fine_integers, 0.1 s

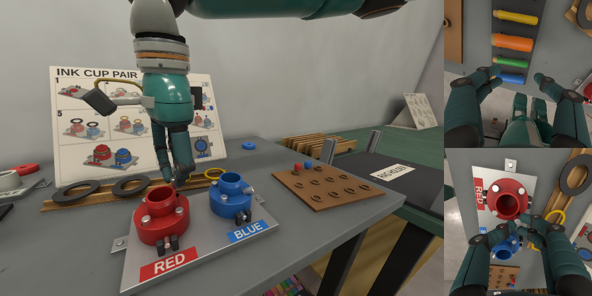R 415 -54 86, 8 0 -100, 98 19 8, 1, tips 0 -11 145, 12 10 147, -12 4 145. L 396 248 114, -1 2 -100, 29 -96 -2, 53, tips 0 36 146, 12 -35 146, -12 -35 146. Base. Head -23 20. Camera 193 -37 208, 86 -37 -34, -40 -92 0
41467,-5372,8564,19584,23751,730,123,0,-1107,14492,1152,1017,14727,-1151,435,14499,39600,24840,11429,-30842,-4622,75,5349,0,3578,14556,1152,-3506,14625,-1151,-3454,14635,0,0,0,-4084,3497

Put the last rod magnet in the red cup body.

41438,-5257,8101,19507,23826,696,0,0,-689,14311,1151,323,14481,-1151,468,14493,39588,24823,11443,-30846,-4623,72,5334,0,3640,14551,1151,-3574,14623,-1152,-3467,14636,5,17,0,-4060,3497
